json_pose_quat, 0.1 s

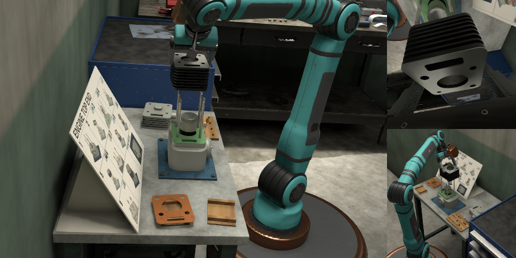R 451 92 318, -1 -56 -83, 100 -2 0, 96. Camera 665 1305 728, -17 -88 -45, -98 15 9
{"arm": {"position": [0.451, 0.092, 0.318], "rotation": [0.205, 0.683, 0.670, -0.207], "gripper": 0.096}}

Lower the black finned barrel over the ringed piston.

{"arm": {"position": [0.442, 0.112, 0.302], "rotation": [0.199, 0.700, 0.652, -0.213], "gripper": 0.086}}
